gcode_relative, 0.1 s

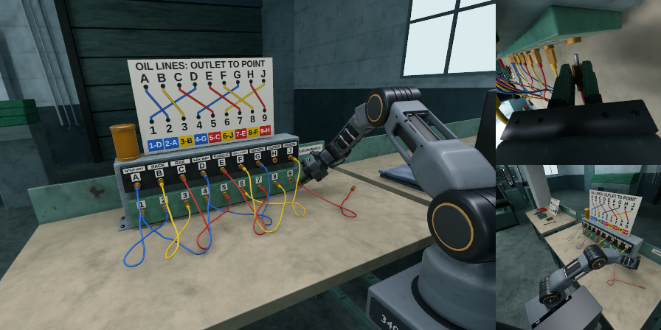R -7 -606 76, 61 -44 -66, -73 3 -68, 15. Base. Camera 550 179 452, -38 -88 -30, -91 41 -5

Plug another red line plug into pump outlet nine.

G91 G1 X0.3 Y0.0 Z-0.5 A0.0 B0.0 C0.0 S0.0
